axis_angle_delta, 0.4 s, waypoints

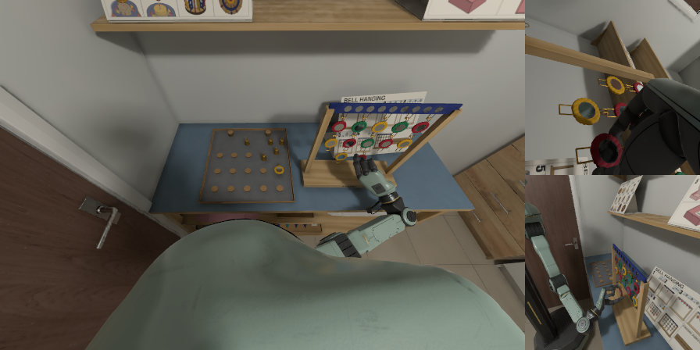R 390 -565 961, 95 -33 -1, 27 76 60, 28, tips 20 23 149, 20 86 150, 8 54 76, -14 51 68. Base. Camera 96 -23 1549, 51 -18 -84, -33 -94 0

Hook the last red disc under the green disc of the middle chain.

position: 0.4 -0.2 0.0; rotation: 0.15 0.86 -0.48 0.4; gripper: 1.3; thumb: 0.1 1.0 -0.2; index: 0.1 -1.0 -0.2; middle: 0.0 0.0 0.0; ring: 0.0 0.0 0.0
base: 0.0 0.0 0.0
